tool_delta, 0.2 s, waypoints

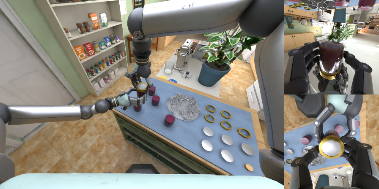R 0 368 394, 0 100 0, -73 0 69, 60, tips 0 -39 145, 23 32 146, 0 39 146, -23 31 146. L -5 427 393, 91 2 42, -42 -1 91, 61, tips 0 39 145, 23 -40 147, 0 -40 147, -23 -39 147. Base. Camera 1545, 0 74 67, 100 0 0

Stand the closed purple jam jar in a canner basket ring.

R500499500500500500486t500528493i500485497m500481497r500487497 L500500498500500500501t500500500i500499500m500499500r500499500 B500500500
